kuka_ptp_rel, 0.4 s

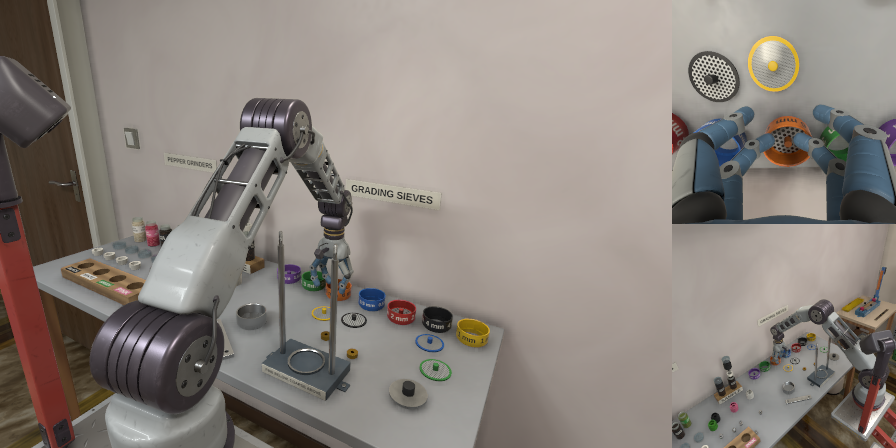R joints -8 44 87 0 49 -82, 899 88 66, 0 0 -100, 0 100 0, 65, tips 18 -41 147, 18 41 146, -18 19 147, -18 -20 147. Torso joints 430. Base. Camera 6 -414 599, 83 46 -32, 49 -87 3

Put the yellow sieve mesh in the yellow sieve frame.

PTP_REL {A1 0.06, A2 -5.78, A3 14.56, A4 0.05, A5 -8.77, A6 -0.12}
GRIP(65.5)
